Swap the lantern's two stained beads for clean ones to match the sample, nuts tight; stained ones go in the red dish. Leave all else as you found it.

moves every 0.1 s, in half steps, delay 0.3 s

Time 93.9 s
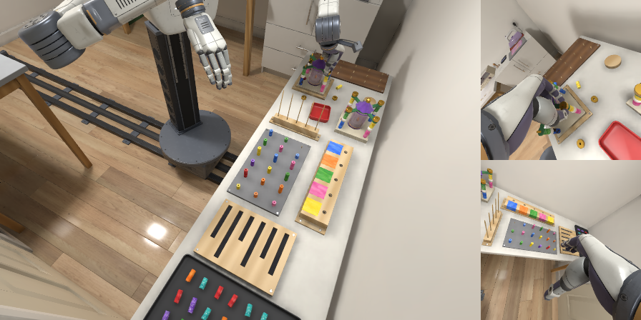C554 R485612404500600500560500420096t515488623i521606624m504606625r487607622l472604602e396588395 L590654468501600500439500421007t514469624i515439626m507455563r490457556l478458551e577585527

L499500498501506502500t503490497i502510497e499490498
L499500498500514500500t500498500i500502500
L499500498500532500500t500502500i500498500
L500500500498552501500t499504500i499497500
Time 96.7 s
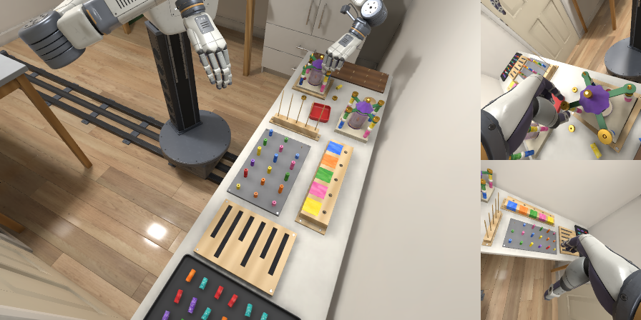C554 R485611404500600500560500420096t515488623i521606624m504606625r487607622l472604602e395588395 L590653468500600499597500523015t515474624i515432625m507456574r490460566l479461559e580590543

L500504500502614499500
L502502499500604497500
L503502500502584496500e486490460
L504500502502556496500
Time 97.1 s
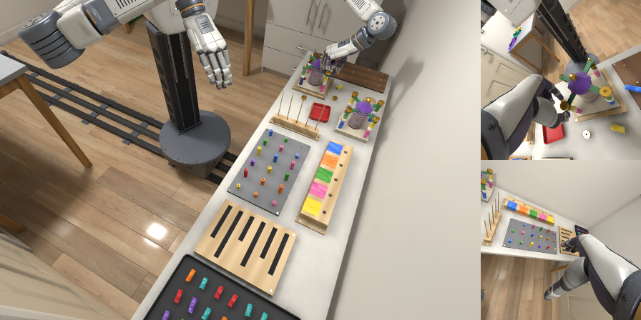C554 R485612404500600500560500420096t515488623i521606624m504606625r487607622l472604602e395588395 L590654468499600499589501454015t515474624i515432625m507456574r490460566l479461559e577590523

L501500502502526499500
hold
hold
hold
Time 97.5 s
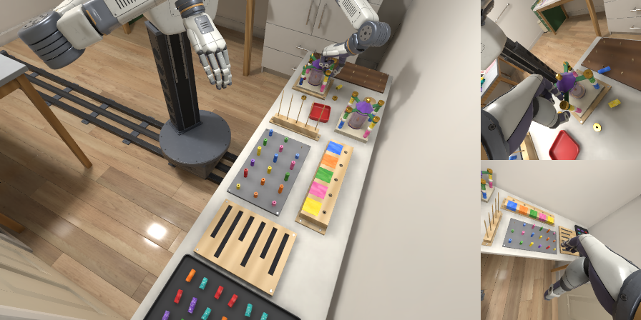C554 R485611404500600500560500420096t515488623i521606624m504606625r487607622l472604602e395588395 L590654468500600500562500421015t515474624i515432625m507456574r490460566l479461559e575589518

hold
Lt500495500i500504500
hold
Lt500495500i500504500
Lt500496500i500504500
Lt500501500i500504500
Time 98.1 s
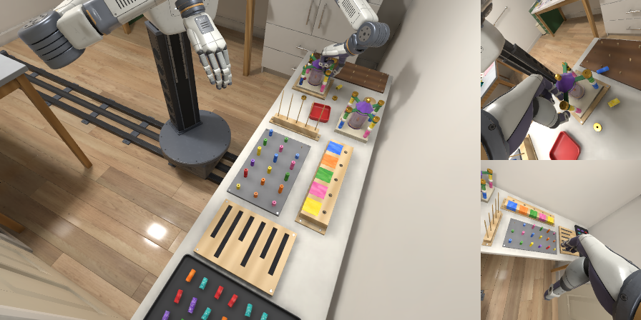C554 R485611404500600500560500420096t515488623i521606624m504606625r487607622l472604602e395588395 L590654468500600500562500421012t515472624i515434625m507456574r490460566l479461559e575589518

Lt500497499i500503499
Lt501490497i502508497m500500498r500500498l500500498
Lt501483495i502514495m500500497r500500497
L502500499500496500500t501483495i502515495l501500497
L500500500500478500500i502515495m500500497r500500497
L500500500500452500500m500500497r500500497l501499498
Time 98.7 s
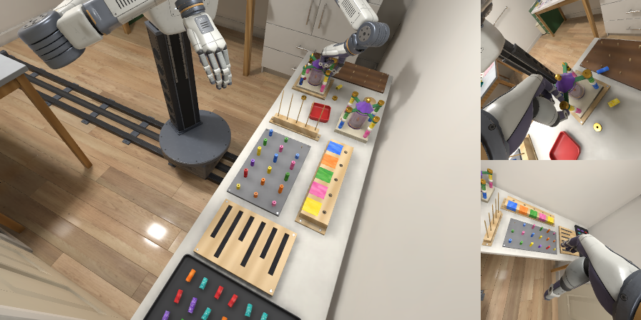C554 R485611404500600500560500420096t515488623i521606624m504606625r487607622l472604602e395588395 L590654468500600500562500421007t515469624i516437625m507456573r490460565l479461558e575589518

L500500500500422500500m500500497l500500498e513506533
L500500500500400500500t503485495m500500497r500500497l500500498
L500500500500388500500e522502580
L500498500498386501500m500500497r500500497l500499498
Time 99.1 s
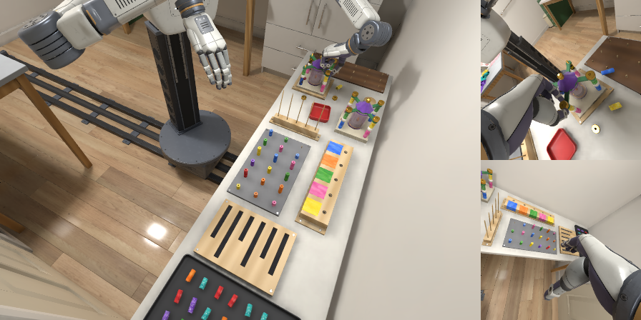C554 R485611404500600500560500420096t515488623i521606624m504606625r487607622l472604602e395588395 L590654468500600500579500438006t514468624i515438625m507456569r491460561l479460556e576590521

L500498500498386501500e517494609
L500500500500386500500m500500497r499499498l500499498
L500500500500386500500
Re501500502 L500498500499386498500e494488609
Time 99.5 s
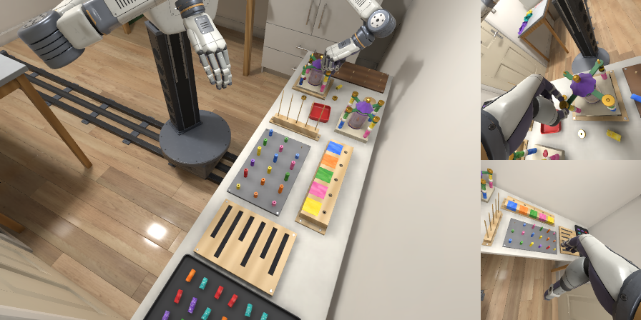C554 R485612404500600500560500420096t515488623i521606624m504606625r487607622l472604602e395588395 L590654468500600500599500513006t515468624i515438625m507456566r491460558l479460553e580590540

L500498500497396500500m499499498r500499499l500499499
L500500500497406500500e487476571
L500500500500414500500
L500500500500424500500r500498499
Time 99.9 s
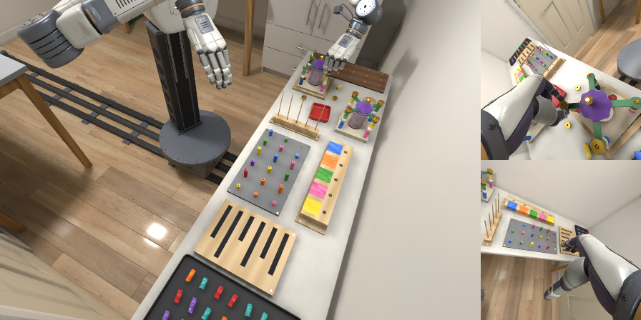C554 R485612404500600500560500420096t515488623i521606624m504606625r487607622l472604602e395588395 L590654468500600501558499581006t515468624i515438625m507456564r490459557l478459552e579588561

L500500500498430501500
L499500498498432501500
L499500498500430500500e499508508
L500500500500430500500
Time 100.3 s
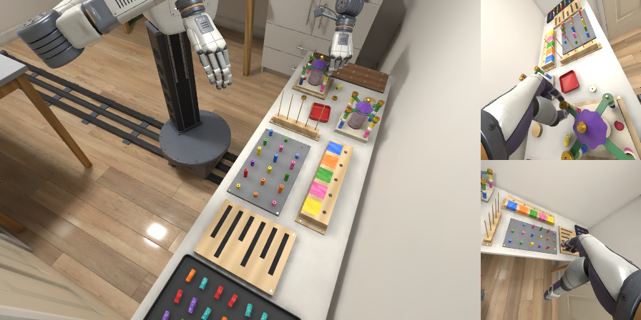C554 R485611404500600500560500420096t515488623i521606624m504606625r487607622l472604602e395588395 L590654468500600501504499600006t515468624i515438625m506455562r490458556l478458551e577584570

L502500499500430500500
L502500499500420500500
L502500499500408500500
L502500499502398499500
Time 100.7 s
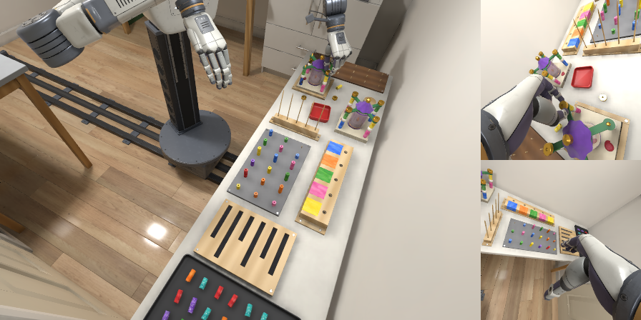C554 R485611404500600500560500420096t515488623i521606624m504606625r487607622l472604602e395587395 L590654468500600500456500590006t514468624i515438625m506455562r490457556l478458551e577585570

L502500499503390500500e513492406
L502500499503386500500
L502498499502384499500
L500500500502384499500e496504391
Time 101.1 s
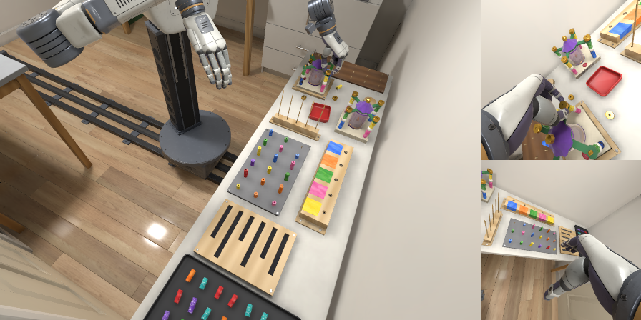C554 R485611404500600500560500420096t515488623i521606624m504606625r487607622l472604602e395587395 L590654468500600500410500543006t515468624i515438625m506455562r490457556l478458551e579585557

L500500500503384500500
L500500500503392500500e488512413
L500500500501412502500e488502436
L500498500501440502500e490488457
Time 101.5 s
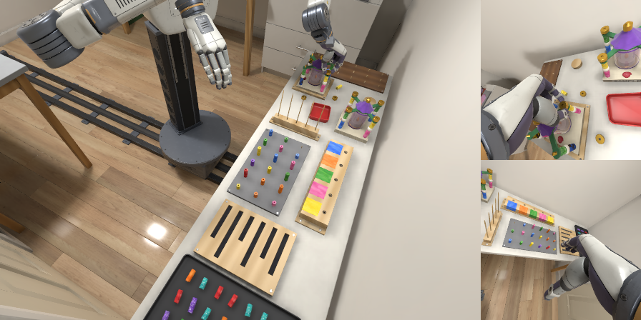C554 R485611404500600500560500420096t515488623i521606624m504606625r487607622l472604602e395587395 L590654468500600499407500464007t514468624i515438625m506455562r490457556l478458551e579586536

L500498500501470502500
hold
hold
Lt504484495
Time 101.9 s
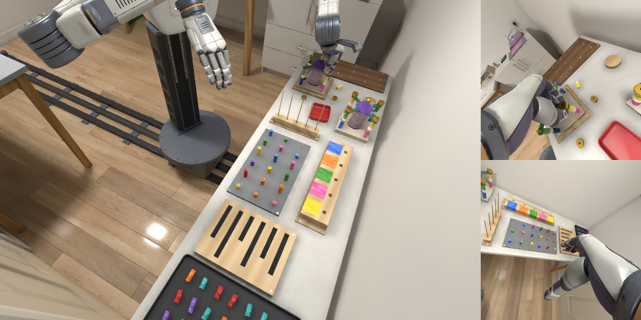C554 R485612404500600500560500420096t515488623i521606624m504606625r487607622l472604602e395588395 L590654468501600499439500421007t514468624i515438625m506455562r490457556l478458551e577585527

Lt504487496i502512496
L500500500501506502500t501495499i500504499
L500500500501512502500t500501500i500499500
L500498500500530500500t500503500i500497500
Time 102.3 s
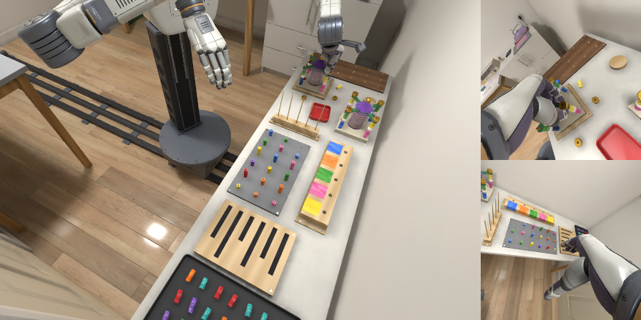C554 R485611404500600500560500420096t515488623i521606624m504606625r487607622l472604602e395588395 L590654468500600500441500420007t514468624i515438625m506455562r490457556l478458551e577585526

L500498500500550500500t500503500i500497500
L500498500500576500500e508480549
L501498502498598501500t500502500i500499500m500501502r500501502l500501501
L500496503498610501500t500502500i500499500m500501506r500502504l501502503
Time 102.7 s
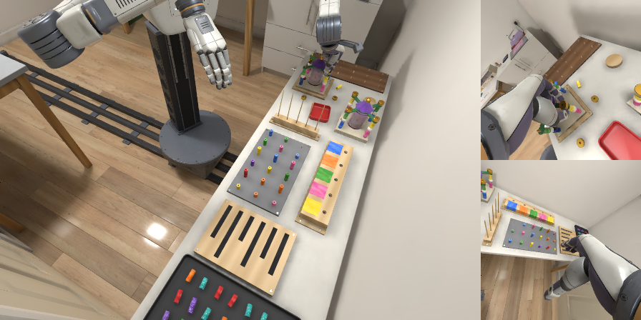C554 R485612404500600500560500420096t515488623i521606624m504606625r487607622l472604602e395588395 L590654468500600500429500430011t514471624i515435625m506455562r490457556l478458551e578584530

L498498501500612500500t501502500l501502506e506498602
L500498500499612498500i500499500r500501506l500500504
L500498500497610500500m500502505l500501503
L498498501498608501500r500501504l500500502e488508598
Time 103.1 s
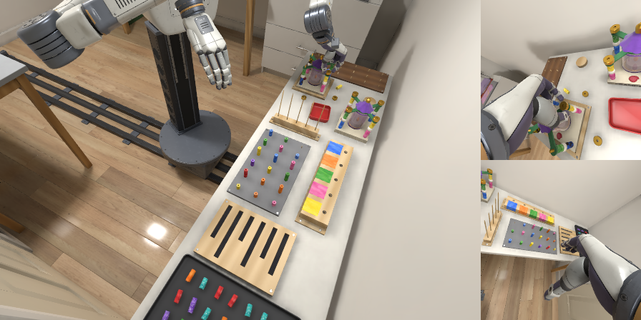C554 R485611404500600500560500420096t515488623i521606624m504606625r487607622l472604602e395588395 L590653468499600500400499493013t514473624i515433625m506456566r490459558l478460553e580582547

L500498500498604501500m500501504r500500502
L502500499498590501500r500500502l500500502
L503500500498578501500m500499502r500500502
L503500500498570501500
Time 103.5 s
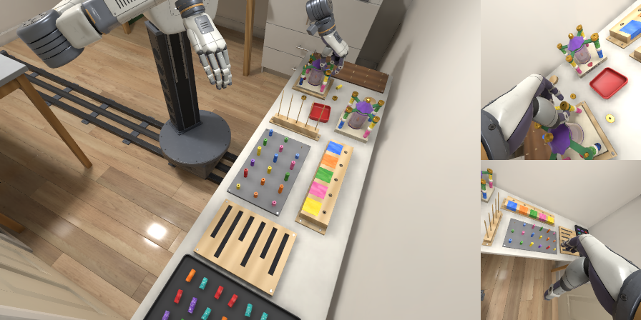C554 R485612404500600500560500420096t515488623i521606624m504606625r487607622l472604602e395588395 L590653468500600501425499566013t515474624i515432625m506458571r490460564l478460557e578583566

L503500500497568500500e498498507
L503500500499568498500m500499501
L502498499500568500500m500499501
L500500500500572500500
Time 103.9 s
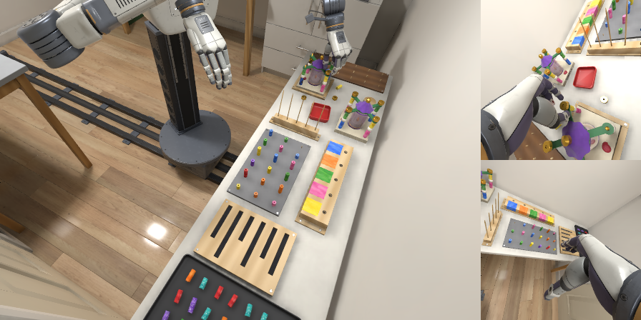C554 R485611404500600500560500420096t515488623i521606624m504606625r487607622l472604602e395588395 L590653468499600501472499596014t515474624i515432625m506457573r490460566l478461559e576584571

L500500500500578500500
L499500498498586501500
L499500498498596501500
L499500498500606500500
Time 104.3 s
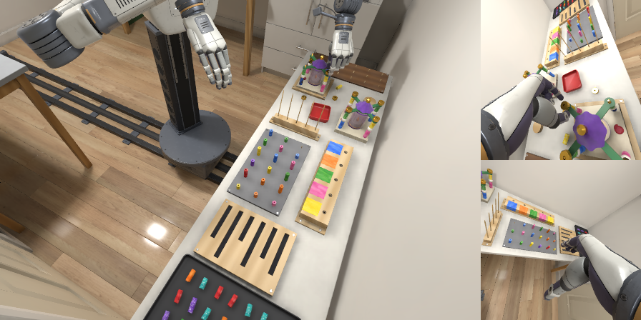C554 R485611404500600500560500420096t515488623i521606624m504606625r487607622l472604602e395588395 L590653468500600501521499598014t515474624i515432625m506457574r490460566l478461559e578586566

L499500498500612500500e506506394
L499502498500614500500
L500502500500612500500
L500504500502614499500e486504391
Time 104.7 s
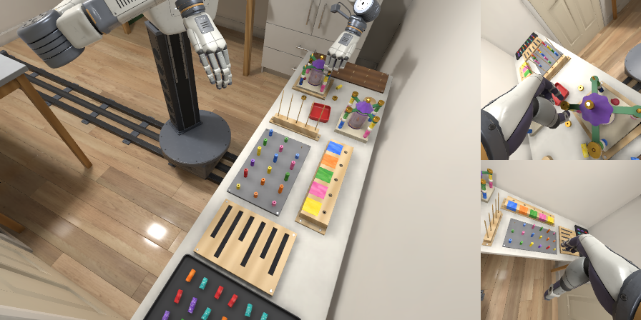C554 R485611404500600500560500420096t515488623i521606624m504606625r487607622l472604602e395588395 L590653468500600500580500560014t515474624i515432625m506457574r490460566l478461559e580589549

L502504499500614497500
L500504500500614497500e478490416
L501502502503604498500
L503500500502584496500
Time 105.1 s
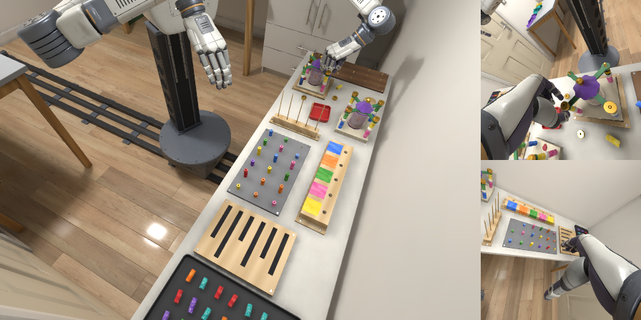C554 R485611404500600500560500420096t515488623i521606624m504606625r487607622l472604602e395587395 L590654468499600499599501483014t515474624i515432625m506457574r490460566l478461559e578591527

L503502500500556497500
L501502502502526499500
hold
hold
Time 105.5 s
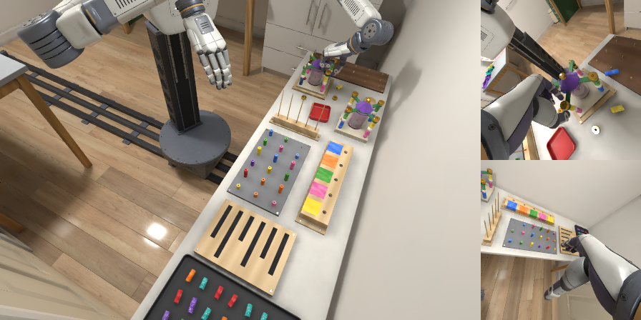C554 R485612404500600500560500420096t515488623i521606624m504606625r487607622l472604602e395588395 L590654468499600499567500425014t515474624i515432625m506457574r490460566l478461559e575589519

hold
Lt500496500i500504500
hold
hold
Lt500497500i500504500
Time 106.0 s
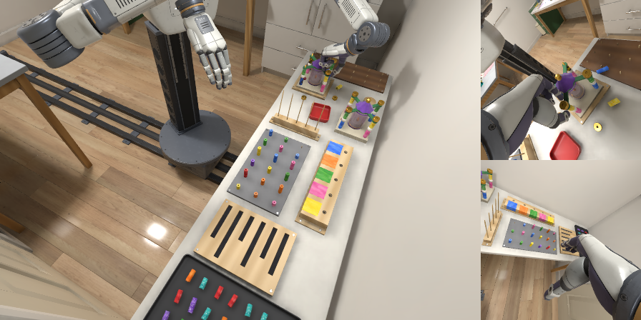C554 R485611404500600500560500420096t515488623i521606624m504606625r487607622l472604602e395588395 L590654468500600500562500421014t515474624i515432625m506457574r490460566l478461559e575589518

Lt500497500
Lt500501500i499500500
Lt501495498i501505498m500500499r500500499l501500500
Lt501488496i502512496m500500497r500500497l501500498
Lt502484495i503516495
Lt501485496m500500497r500500497l501500497
L500500500500488500500m500500497r500500497
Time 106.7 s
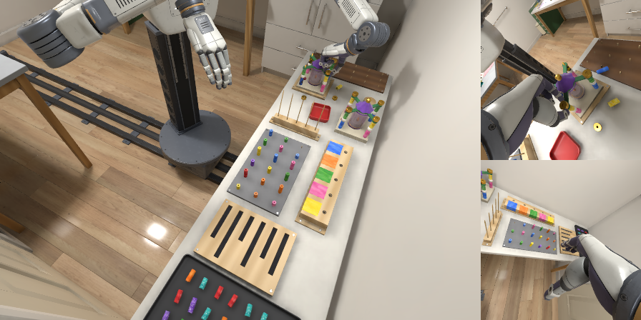C554 R485611404500600500560500420096t515488623i521606624m504606625r487607622l472604602e395588395 L590654468500600500562500421007t515469624i516437625m506456573r490460565l479461559e575589518

L500500500500466500500m500500497l500500498
Re500502500 L501500502500436500500m500500497r500500497l500500498e508502524
L501500502500408500500t502485495m500500497l500500498
L500500500500392500500m500500497r500500497l500499498
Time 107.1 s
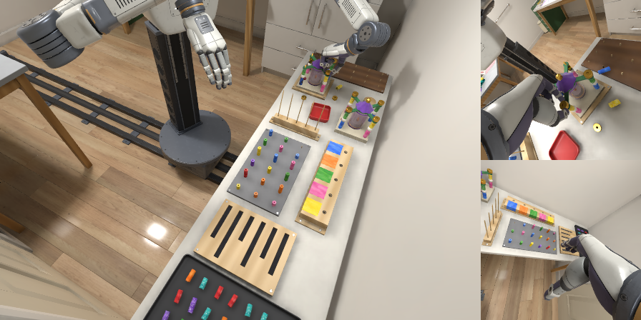C554 R485611404500600500560500420096t515488623i521606624m504606625r487607622l472604602e395588395 L590654468500600500570500428006t515468624i516438625m506456569r490460561l479460555e575590519

L500500500498386501500e522504590
L501500502497386500500t503485495m500500497r499499498l500499498
L500500500500386500500e513494611
L500500500500386500500
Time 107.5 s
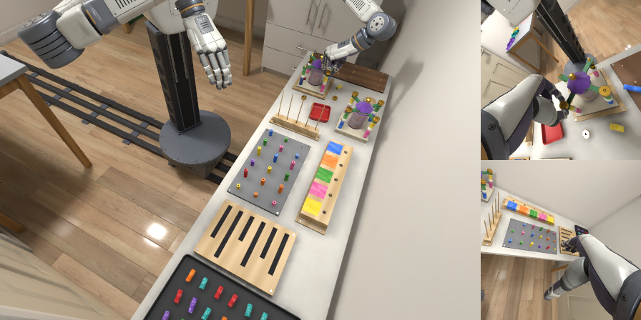C554 R485611404500600500560500420096t515488623i521606624m504606625r487607622l472604602e395588395 L590654468500600500600500493006t514468624i516438625m506456566r491460558l479460553e579591531

Re501500502 L500500500498386501500m500499499r500499499l500499499e497488614
L500500500497390500500
L500500500499400498500e488484583
L500500500499410498500t503486496r500498499
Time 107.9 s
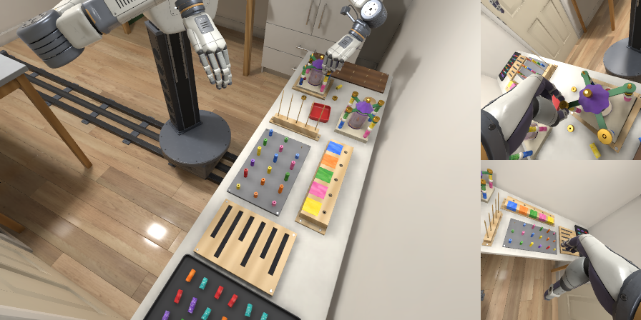C554 R485612404500600500560500420096t515488623i521606624m504606625r487607622l472604602e395588395 L590654468500600501573499568006t515468624i516438625m506456563r490459557l478459552e580589554

L500500500500420500500e489474544
L500500500498428501500
L497500500500432500500
L497500500500432500500e497502515
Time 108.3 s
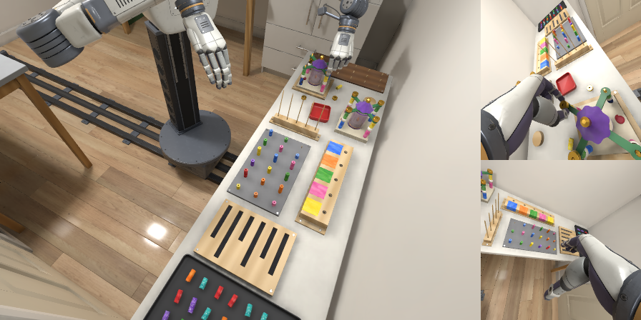C554 R485612404500600500560500420096t515488623i521606624m504606625r487607622l472604602e395587395 L590654468500600501516499599006t515468624i516438625m506455563r490457556l478458551e577585568

L497500500500430500500e499514508
L500500500500430500500
L500500500500426500500
L499500498500414500500
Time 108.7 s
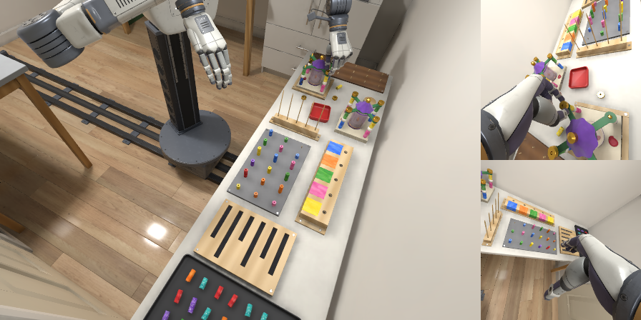C554 R485611404500600500560500420096t515488623i521606624m504606625r487607622l472604602e395588395 L590654468500600500467500595006t515468624i516438625m506455563r490457556l478458551e576585571

L499500498500402500500
L500500497502394499500t504485495
L502500499503388500500
L502500499503386500500e506492391
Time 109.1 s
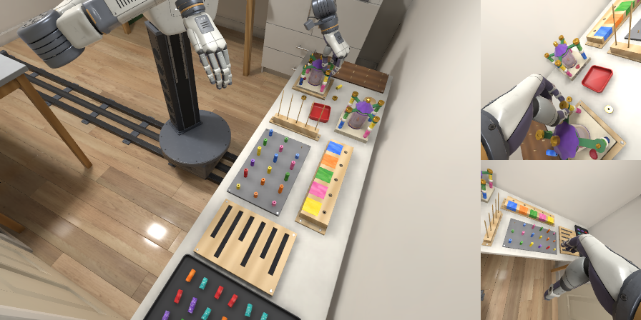C554 R485611404500600500560500420096t515488623i521606624m504606625r487607622l472604602e395588395 L590654468499600499420500560006t515468624i516438625m506455563r490457556l478458551e578586564

L502500499503384500500
L502500499503384500500
L499500498503386500500e490516406
Re503502500 L499500498503402500500
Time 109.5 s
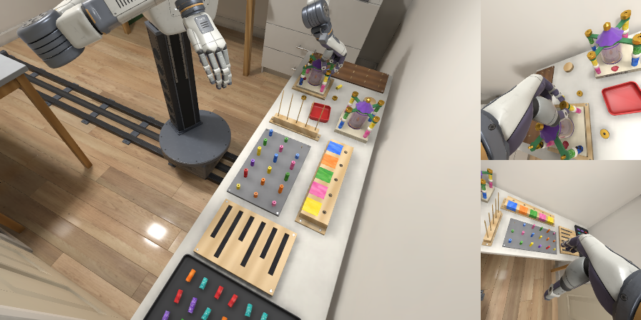C554 R485611404500600500560500420096t515488623i521606624m504606625r487607622l472604602e395588395 L590654468500600499401499483007t515469624i516438625m506455563r490457556l478458551e580585544

L499500498503426500500e487492441
L500500500502456503500e490482462
L500498500501482502500
L500498500e498490494
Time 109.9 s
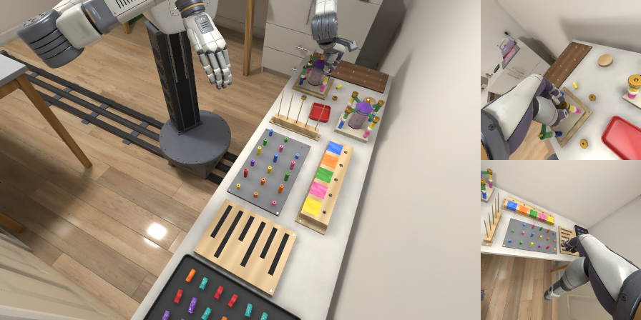C554 R485612404500600500560500420096t515488623i521606624m504606625r487607622l472604602e395588395 L590654468501600499434500425007t516468624i516438625m506455563r490457556l478458551e578587529

L500496500501498502500
hold
L500498500
hold
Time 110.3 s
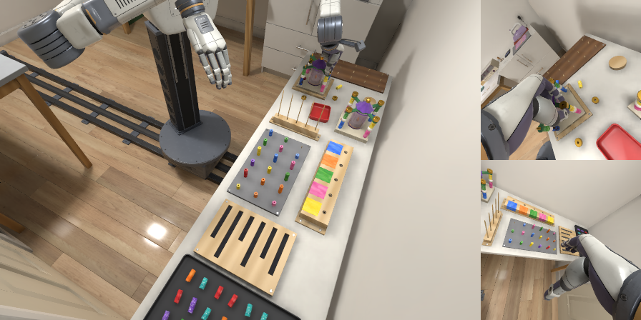C554 R485611404500600500560500420096t515488623i521606624m504606625r487607622l472604602e395588395 L590653468501600499440500420007t516468624i516438625m506455563r490457556l478458551e577584527

hold
L500490500
L502480499500502500500e497476500
L503472498500508500500e497466502
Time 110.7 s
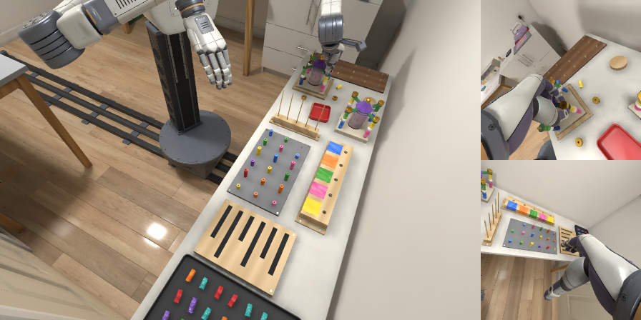C554 R485611404500600500560500420096t515488623i521606624m504606625r487607622l472604602e395588395 L590653468500600500441500419007t517468624i516438625m506455563r490457556l478458551e577584526

L505470496500518500500e498470507
L514476492500542500500e502480519
L526488487500564500500e505484532
L533498484500582500500e509494547
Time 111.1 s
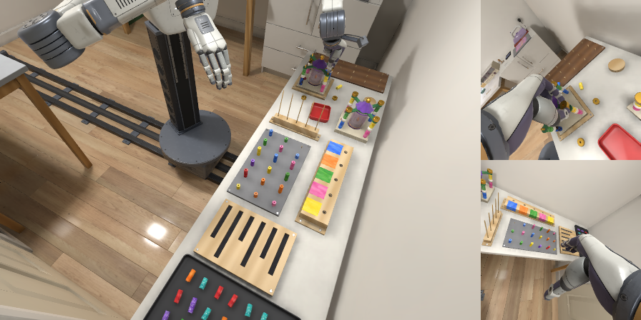C554 R485612404500600500560500420096t515488623i521606624m504606625r487607622l472604602e395588395 L591648467500600500436500423006t518468624i516438625m506455563r490457556l478458551e577578527

L536506482500592500500t500485495e511504563
L538512480500598500500
L538518480500598500500
L536524482499598498500
